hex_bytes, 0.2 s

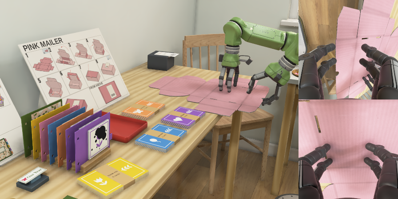R 359 481 1528, -1 100 0, -46 0 -89, 74, tips 19 -45 147, 18 45 146, -18 45 146, -18 -46 146. L 432 456 1334, -48 84 23, -78 -54 33, 54, tips 19 35 147, 18 -35 146, -18 -35 146, -18 35 147. Base. Camera 1278, 1 34 94, 100 -2 0

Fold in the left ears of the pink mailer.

7FE8068018008008006788008008008008008008008008008008008007FB7168BF6717D786A917800800800800800800800800800800800800800800800
